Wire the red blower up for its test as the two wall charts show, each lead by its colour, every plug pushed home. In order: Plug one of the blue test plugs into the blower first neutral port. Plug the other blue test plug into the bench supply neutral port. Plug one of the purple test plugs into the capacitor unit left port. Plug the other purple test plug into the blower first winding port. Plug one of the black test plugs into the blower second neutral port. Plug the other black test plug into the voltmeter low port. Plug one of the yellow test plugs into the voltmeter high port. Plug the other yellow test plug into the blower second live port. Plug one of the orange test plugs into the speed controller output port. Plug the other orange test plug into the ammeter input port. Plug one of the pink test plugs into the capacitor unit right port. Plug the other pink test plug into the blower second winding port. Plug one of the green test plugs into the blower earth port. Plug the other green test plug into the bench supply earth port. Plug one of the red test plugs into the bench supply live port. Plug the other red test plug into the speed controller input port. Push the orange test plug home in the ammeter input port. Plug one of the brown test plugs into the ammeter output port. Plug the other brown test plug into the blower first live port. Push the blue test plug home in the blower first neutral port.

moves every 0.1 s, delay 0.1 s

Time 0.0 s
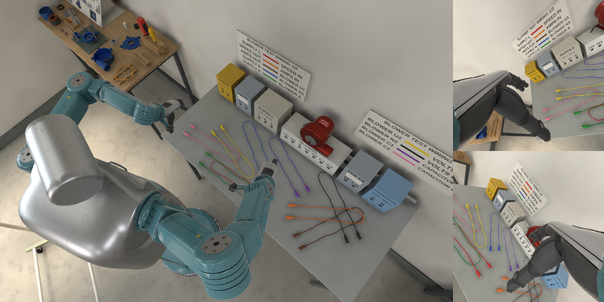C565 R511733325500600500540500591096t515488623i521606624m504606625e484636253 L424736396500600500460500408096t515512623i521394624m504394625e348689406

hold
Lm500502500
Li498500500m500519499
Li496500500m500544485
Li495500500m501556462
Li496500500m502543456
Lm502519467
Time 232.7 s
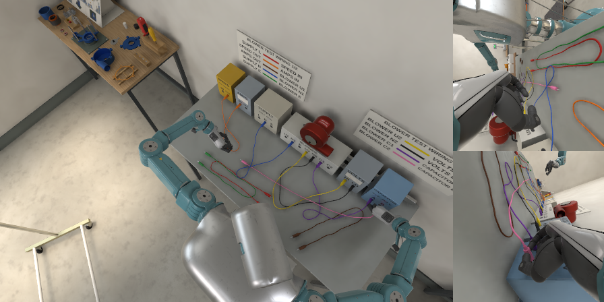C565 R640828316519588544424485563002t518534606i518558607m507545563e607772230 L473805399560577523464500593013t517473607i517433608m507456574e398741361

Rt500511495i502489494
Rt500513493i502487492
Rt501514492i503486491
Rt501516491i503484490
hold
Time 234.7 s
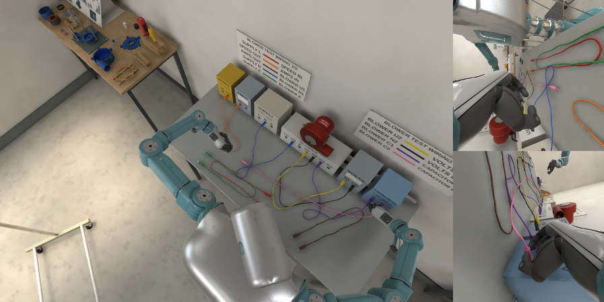C565 R640827317525582551424485563002t518534606i518558607m507545563e607773226 L473805399560577523464500593013t517473607i517433608m507456574e398741361

hold
R506499504499497500500
R509498507499494500500
R512497509500495500500
R512498509
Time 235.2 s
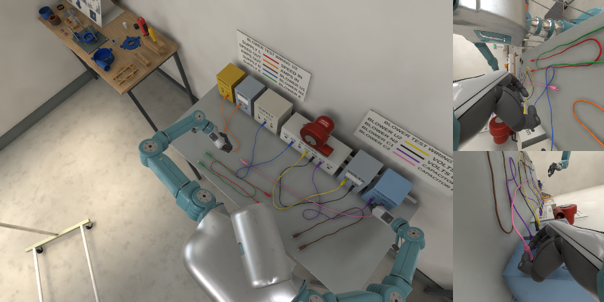C565 R641827318522583551420485559002t521535605i518558607m507545563e606772233 L473804399560577523464500593013t517473607i517433608m507456574e398741361

R509499507
hold
hold
hold
R503499501t499508496i502492496
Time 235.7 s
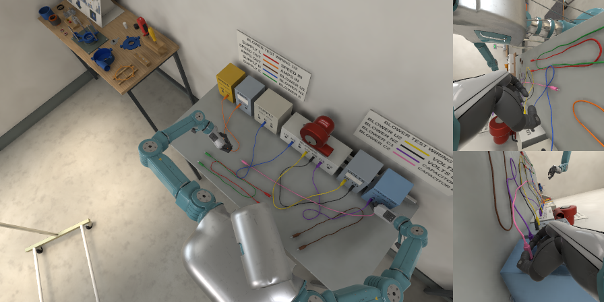C565 R642827319521583552420485558001t522535605i518558607m507545563e606772235 L473804399560577523464500593013t517473607i517433608m507456574e398741361

R500500499t499500500i500499500
R499500499500500500500t500499500i500501500
Rt500498501i499501500
Rt500497501i499502499
R499500500t500497501i500502500
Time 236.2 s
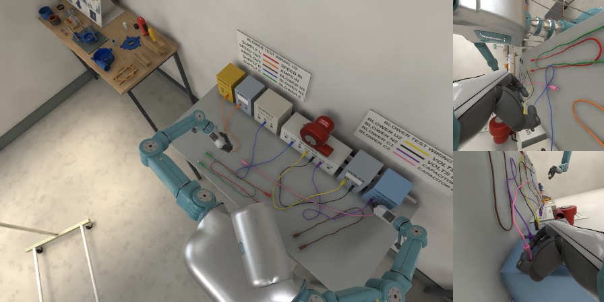C565 R642827318522583552420485558004t522534605i518560607m507545563e606772233 L473805399560577523464500593013t517473607i517433608m507456574e398741361

R498493495t498494501i499507500m500499504
R494486491t496494501m500498507
R485480490500499500500t496497500m500498507
R473479494500497500500m499499507
R459485503500491499500
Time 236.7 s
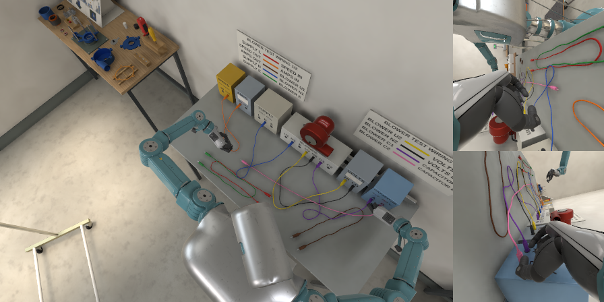C565 R638821315522583552419485557013t519527607i517567607m507543570e608771225 L473805399560577523464500593013t517473607i517433608m507456574e398741361

R448493511500484499500t499500500m500501503e500497494
R443497516500479498500m500501502
R443498518501476497500
R444499518501474497500m500500501
R446499517501473497500
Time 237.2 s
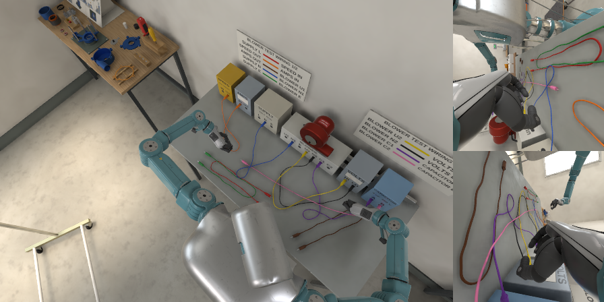C565 R607818322505582558403490523013t517527606i517567607m506544574e607771225 L473805399560577523464500593013t517473607i517433608m507456574e398741361

R448499516502473498500e498502530
R450499516502473498500
R451499516502473498500
R450499516502473498500
R449499516503473498500
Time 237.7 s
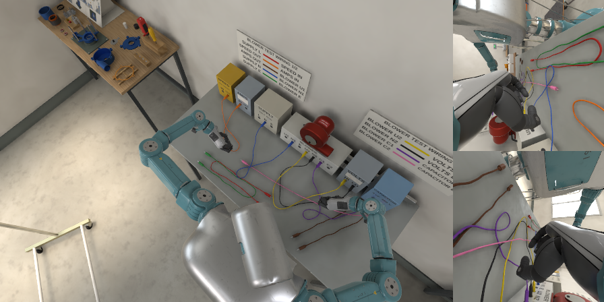C565 R581817329482580557403493479013t517527606i517567607m506544574e605772239 L473805399560577523464500593013t517473607i517433608m507456574e398741361

R448499517503473498500
R446499517503474498500e482498544
R445499517503475499500e479497544
R448499516503479499500e477498540
R453500514502483499500e477499535
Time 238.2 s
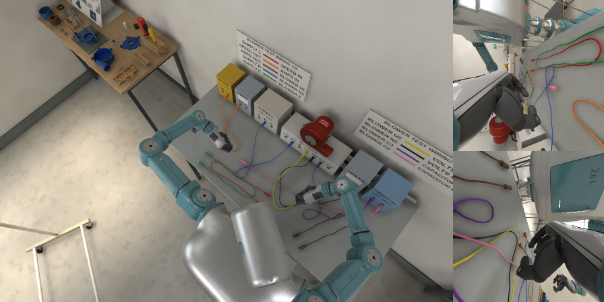C565 R549817337457577547425499434013t517527606i517567607m506544574e593773264 L473805399560577523464500593013t517473607i517433608m507456574e398741361

R461499512501487500500
R470499509501491500500
R483499506501496500500
hold
hold
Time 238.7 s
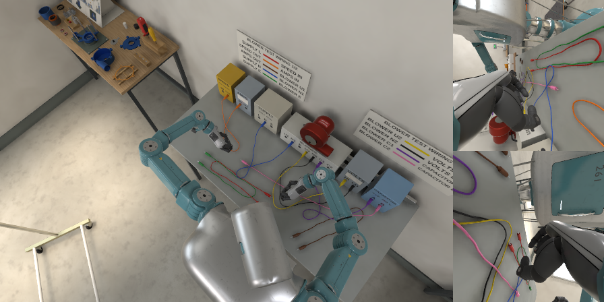C565 R536816340451577542435500424013t517527606i517567607m506544574e586772273 L473805399560577523464500593013t517473607i517433608m507456574e398741361

R500500500
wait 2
B500501500
B500507500
B500518500
B500531500
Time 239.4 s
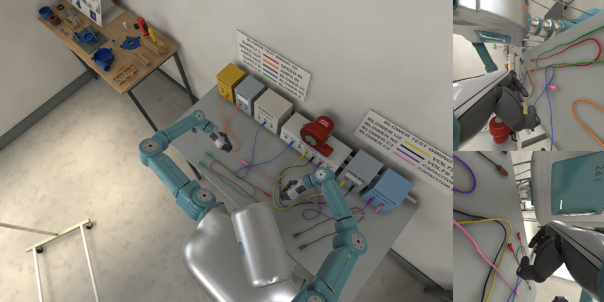C565 R535816341451577542435500424013t517527606i517567607m506544574e585772274 L473804399560577523464500593013t517473607i517433608m507456574e397741361

B500542500
B500551500
B499558500
B499562500
B500562500
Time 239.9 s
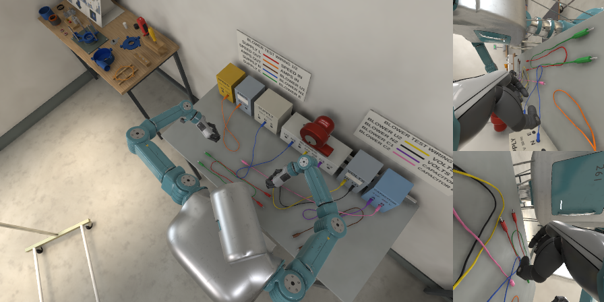C565 R518816358451577542435500424013t517527606i517567607m506544574e567772290 L455805416560577523464500593013t517473607i517433608m507456574e380741378

B500560500
B500555500
B500548501
B500538501
B500527500
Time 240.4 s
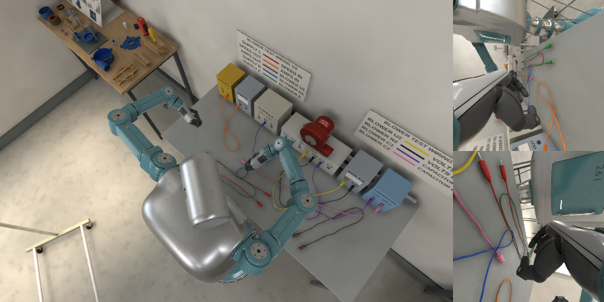C565 R494816380451577542435500424013t517527606i517567607m506544574e544772312 L431805438560577523464500593013t517473607i517433608m507456574e356741400

B500515500
hold
hold
hold
hold
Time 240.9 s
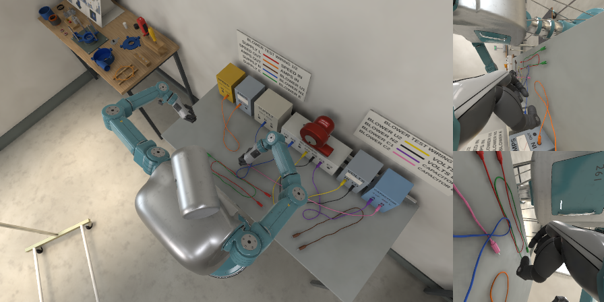C565 R489816385451577542435500424013t517527606i517567607m506544574e539772318 L426805443560577523464500593013t517473607i517433608m507456574e351741405

hold
hold
hold
R500515500
R499529500
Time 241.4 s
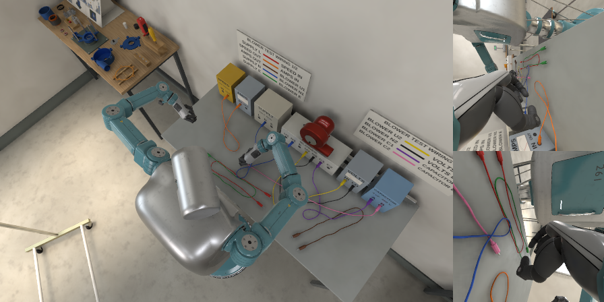C565 R489816385451577542435500424013t517527606i517567607m506544574e539772318 L426805443560577523464500593013t517473607i517433608m507456574e351741405

R499531499500499500500
R499523499
R500513499
R500505500
hold
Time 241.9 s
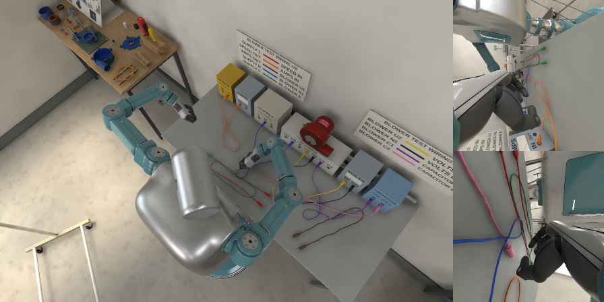C565 R488828385451577541436500423013t517527606i517567607m506544574e535778318 L426805443560577523464500593013t517473607i517433608m507456574e351741405

hold
hold
R501508501
R501517501500501500500
R501522500
R501521500
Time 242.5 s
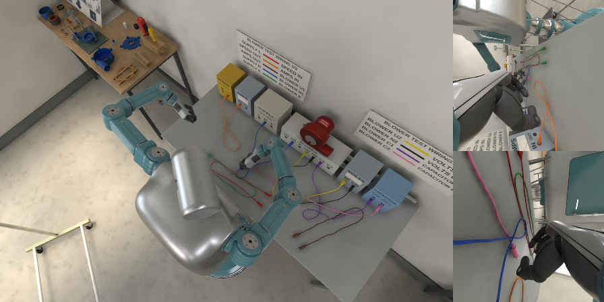C565 R489832385451577541435500424013t517527606i517567607m506544574e533779318 L426805443560577523464500593013t517473607i517433608m507456574e351741405

R500516500
R500511500
R500506500
hold
hold
